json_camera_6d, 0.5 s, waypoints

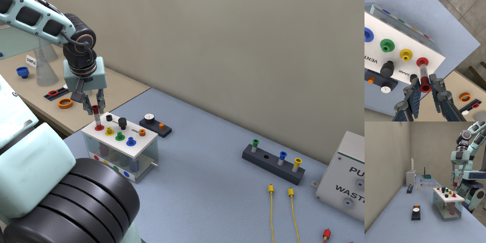R -264 -42 808, -12 51 85, -96 15 -23, 20. Base. Camera 1443, 2 -79 -62
{"arm": {"position": [-0.264, -0.042, 0.808], "rotation": [0.242, 0.848, -0.471, -0.962, 0.148, -0.229], "gripper": 0.020}, "base": [0.000, 0.000, 0.000]}

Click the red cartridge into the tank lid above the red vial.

{"arm": {"position": [-0.264, -0.036, 0.811], "rotation": [0.247, 0.842, -0.480, -0.962, 0.152, -0.227], "gripper": 0.000}, "base": [0.000, 0.000, 0.000]}
